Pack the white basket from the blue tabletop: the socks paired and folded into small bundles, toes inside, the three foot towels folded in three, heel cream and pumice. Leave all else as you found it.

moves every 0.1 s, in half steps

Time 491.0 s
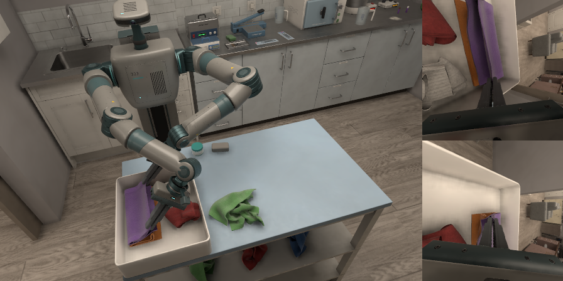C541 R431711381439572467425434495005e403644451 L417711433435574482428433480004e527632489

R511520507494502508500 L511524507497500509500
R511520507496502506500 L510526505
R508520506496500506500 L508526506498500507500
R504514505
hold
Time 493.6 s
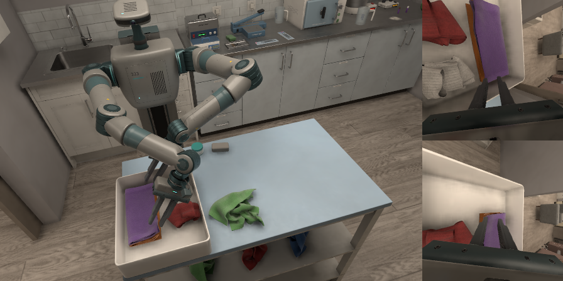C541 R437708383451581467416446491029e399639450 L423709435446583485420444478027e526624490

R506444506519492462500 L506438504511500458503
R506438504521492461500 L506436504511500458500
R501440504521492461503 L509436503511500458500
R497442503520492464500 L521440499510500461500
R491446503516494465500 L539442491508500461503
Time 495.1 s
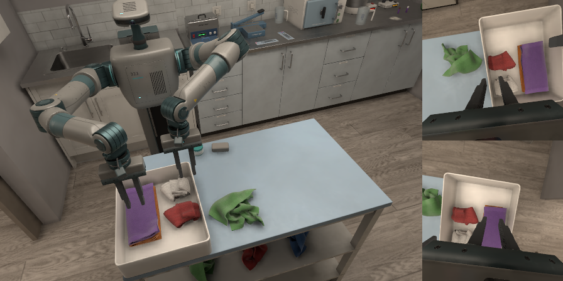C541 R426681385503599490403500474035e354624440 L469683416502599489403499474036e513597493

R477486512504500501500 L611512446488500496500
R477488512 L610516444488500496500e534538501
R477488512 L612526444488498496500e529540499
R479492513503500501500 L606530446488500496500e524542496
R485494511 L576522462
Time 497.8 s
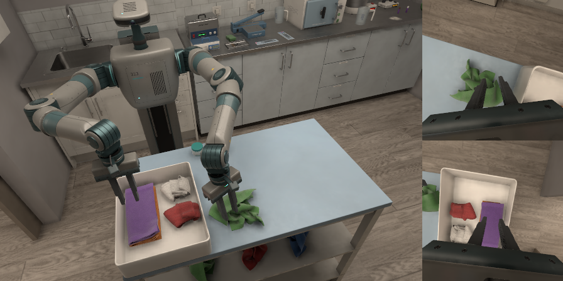C541 R422679387502600492403500474035e350623441 L504708388515598491426505433036e506626479

L508516491
hold
hold
hold
hold
hold
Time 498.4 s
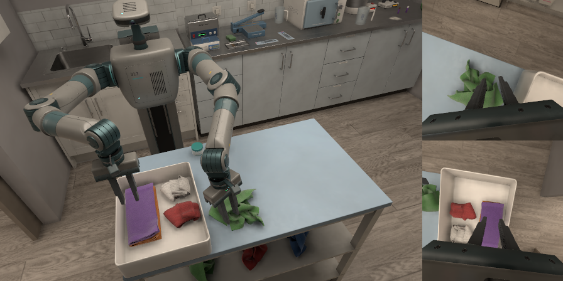C541 R421679387502600492403500474035e350623441 L505709387516598491428505431036e504629478

L503508503500510500500
L505516503503522501500
L507526502504528501500
L505532503504530501500
L503536503502528499500
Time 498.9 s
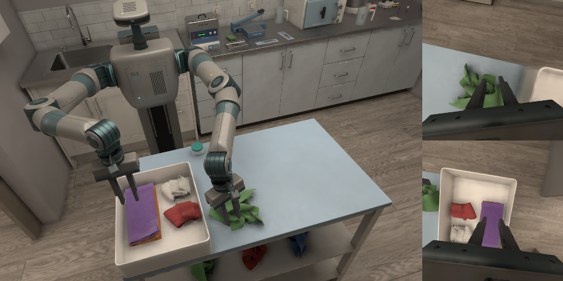C541 R421679387502600492403500474035e350623441 L506714387514599491418506443036e504632477

L504538505502524499500
L504538505500520500500
L503540508500516500500
L503544508500514500500
L501544508500512500500
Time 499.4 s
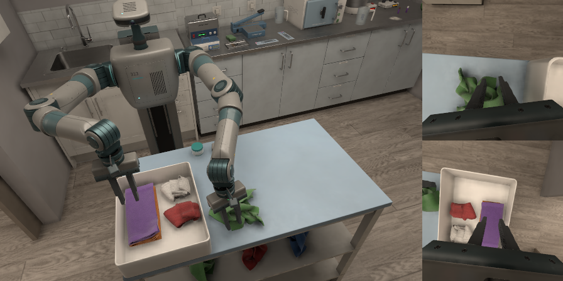C541 R421679387502600492403500474035e350623441 L507723387513599490411507454036e506637478

L500532506
hold
hold
L499498504
hold
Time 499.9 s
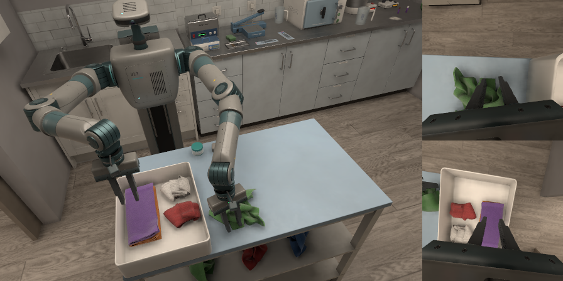C541 R421679387502600492403500474035e350623441 L507726387513599489410507456036e507639478

hold
hold
hold
L500498506
hold
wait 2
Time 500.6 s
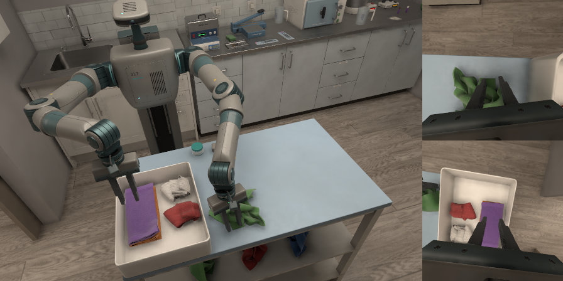C541 R421679387502600492403500474035e350623441 L507726388513599489410507456036e507639478

hold
L501504504
L501508504
L501512502
L501512502
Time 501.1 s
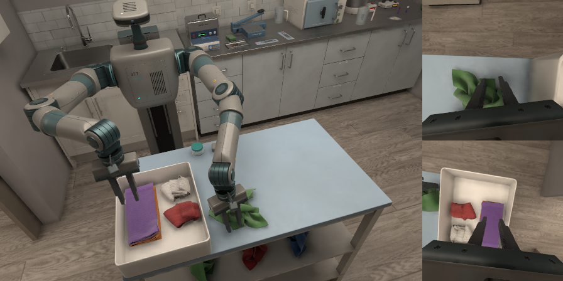C541 R421679387502600492403500474035e350623441 L507727387513599489410507456036e507640478

hold
L499504504
L499502504
L499502504498500501500
hold
L499504504
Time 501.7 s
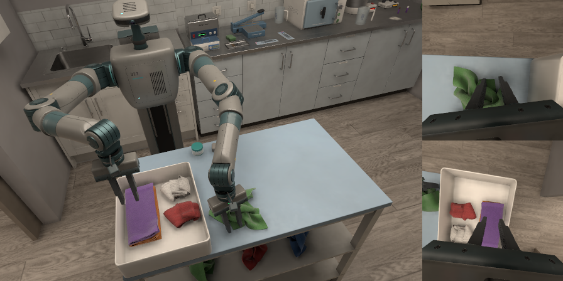C541 R421679387502600492403500474035e350623441 L507727387513599489410507456036e507640478

hold
hold
L501504504500500500494
L504504505
L504504507500500500494
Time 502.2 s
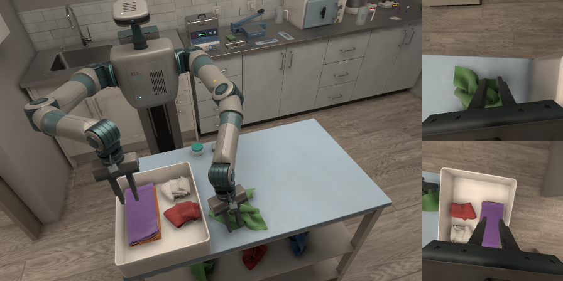C541 R421679387502600492403500474035e350623441 L508727388513598489410507456024e507640478

L507504508
L509504508500500500494
L509502509
L509504509501500502494
L509504509
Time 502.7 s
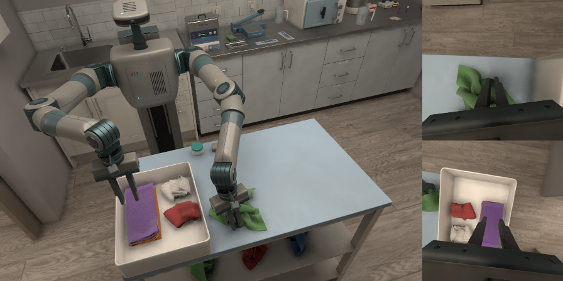C541 R421679387503600492403500474035e350623441 L509727388513599489410507456012e509640479

L509504509500500500494
L509504509500500500494
L509504508
hold
hold
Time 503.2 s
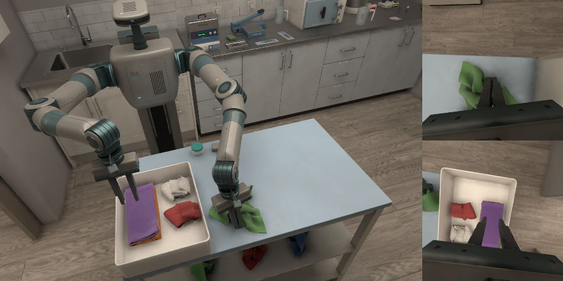C541 R421679387503600492403500474035e350623441 L510727389513599489410507456004e510640479

hold
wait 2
R492490507503510501500 L502480512496500501500
R480482511505522503500 L502454518492502503500
R474474517509530501500 L499430523491502503500
R472470522511534501500 L496416527491502503500
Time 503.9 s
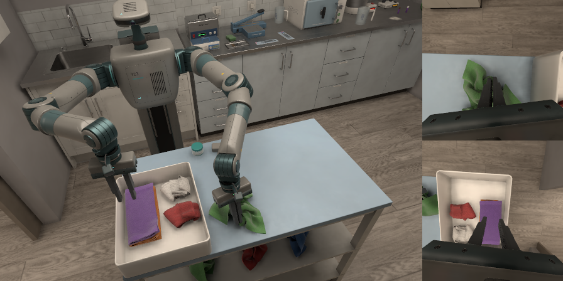C541 R419677389501600495401500485035e349622441 L511720391511598485410504457004e516634483

R472470524511534501500 L494412527491502505500e540440531
R472472524513534502500e499484504 L495412529
R477472525513532502500 L495412529495500504500
R479472526513532500500 L496408531
R483472531515532499500 L494406534
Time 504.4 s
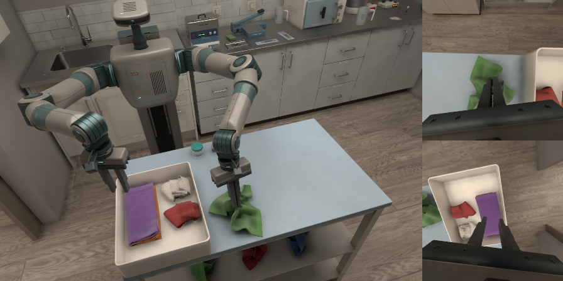C541 R414671393500600504400500509035e346618442 L510702397509598481410500457004e525620490

R484474533514532497500 L495402535501502502500
R484474535516532497500 L493400536e508446525
R485474537516532497500 L494398538503504501500
R484474539518532496500 L492394539
R484472541519532494500 L492392540503504501500
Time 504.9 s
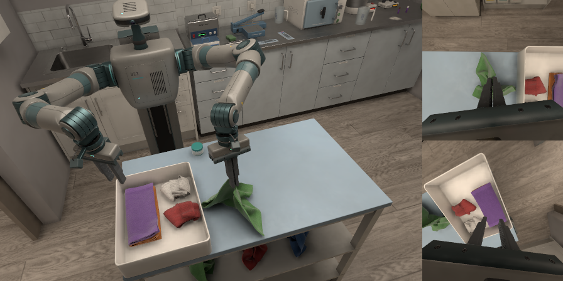C541 R411666400505599514405500532035e342617442 L509682404508598481409500459004e529608497

R484474541518532492500 L493392542503504501500
R485474543518530492500 L492392545504504501500e498450526
R485476543518530492500 L488394546504504501500e493448523
R487474542518530490500 L488394546504504501500e492448526
R489474544518530490500 L487396549505506503500e494454527
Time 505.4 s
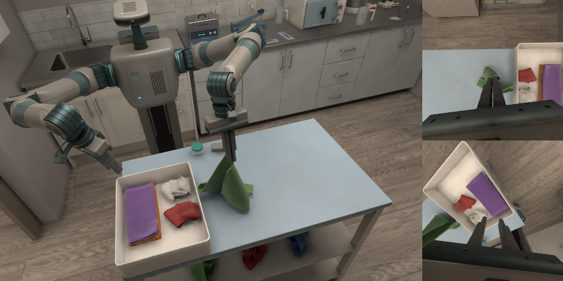C541 R408661408515596525415500552035e334618443 L507660412507598483408500462004e530597504

R494474544517532488500 L485398551
R499476547517532488500 L482398554505506503500
R504476549516530486500 L481398557505504503500
R509476552516530486500 L477398558507504502500
R511476553516530486500 L478400560507504502500e485456524
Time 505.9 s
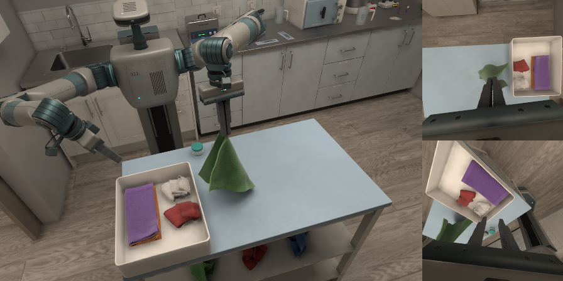C541 R409657418530591530428501570035e323619446 L503640423505599486406500465004e530587511

R516476554516530484500 L475404563507506502500e482456523
R518476553515530482500 L475406563507506502500e483456525
R519478551513530483500 L473410566507506502500e482462523
R518480549513530483500 L475414563507504502500e482464521
R520482546513528483500 L475420563507504502500e484468520
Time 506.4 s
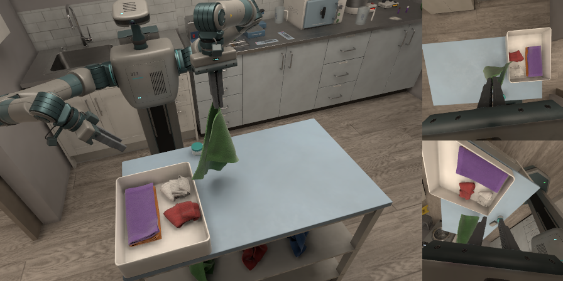C541 R412652428546583530445500583035e312621449 L498621436503599490405500468004e527578518

R520482546511528482500 L474424561507504502500e483468518
R522482546511528482500 L473428564507504502500e484470520
R523484545509528482500 L473432564507504502500e483472518
R525484542509526482500 L471432565507504502500e484472520
R527486542507526483500 L470436563507504502500e483472518
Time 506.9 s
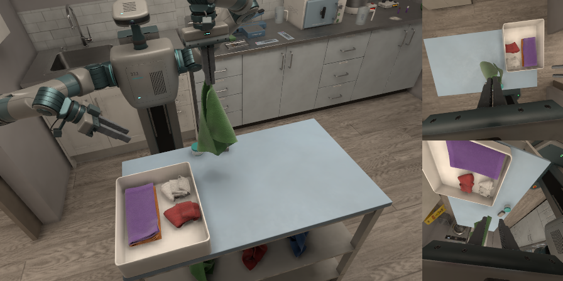C541 R417649436562575525462500593035e302624453 L493607448502600495404500471004e525571524

R527486542507526483500 L470438563507504502500e483474518
R528486541506526481500 L469442565507504502500e484476520
R530488540504526482500 L469444565505504503500e485478520
R532488538505524484500e474498517 L468450563505504503500e485478520
R524492528503516489500 L477466546
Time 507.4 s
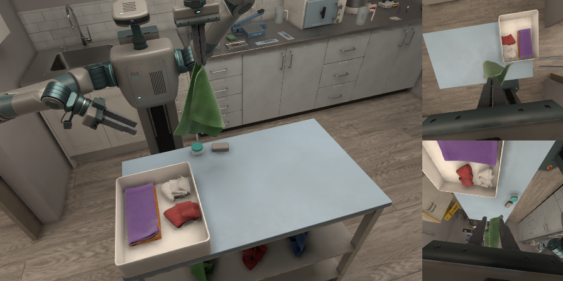C541 R423647444574566515480500598035e295625457 L486595461500600499404500474004e522565529

R514494516502508493500 L488482527
L497494511503500501500
hold
hold
hold
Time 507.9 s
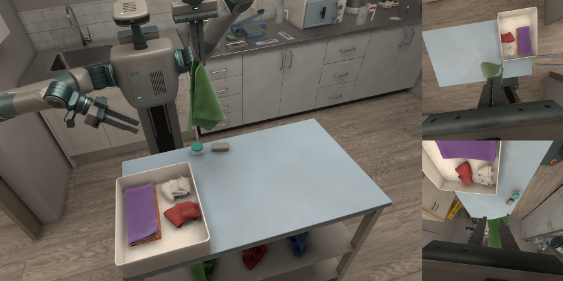C541 R424647445575564514482500598035e294624458 L485594462500600500403500474004e521564530

R499498504
hold
hold
B500502500
B500508500
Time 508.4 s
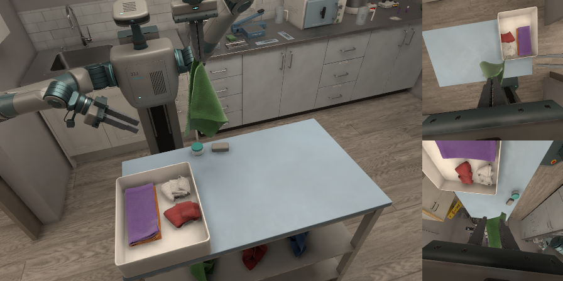C541 R424647445576564514482500598035e294624458 L485594462500600500403500474004e521564530

B500518500
B500529500
B500538500
B500546500
B500553500
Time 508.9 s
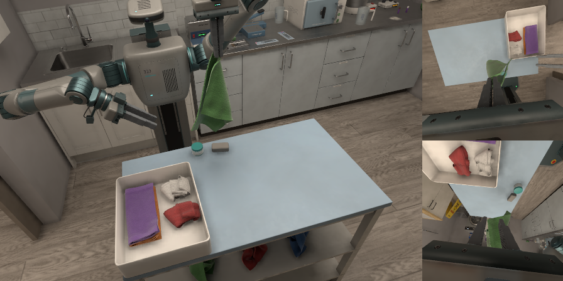C541 R442647450575564514482500598035e309624462 L504594467500600500403500474004e537565535

B500560500
B500565500
B500568500
B500570500
B500572500
